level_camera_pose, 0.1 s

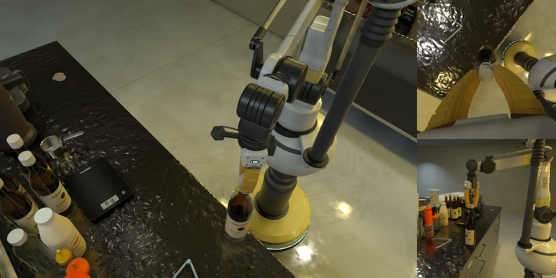R 108 651 418, 0 100 0, 1 0 100, 28. Camera 958, 2 76 65, 100 -2 0
R527663355500600500501500600028

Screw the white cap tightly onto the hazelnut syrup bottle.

R527665355500600500501500600019
